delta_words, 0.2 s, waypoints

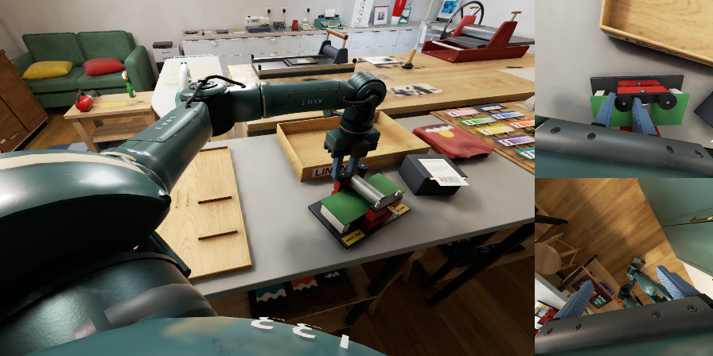R 463 233 -105, -1 100 -1, -16 -2 -99, 110. L 194 376 437, 2 100 0, 96 -2 27, 31. Base. Head 41 42. Camera 1326, 0 67 74, 100 0 0

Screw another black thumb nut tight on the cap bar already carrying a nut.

R right 0 L right 0 tipaway 1 cw 22 close 8
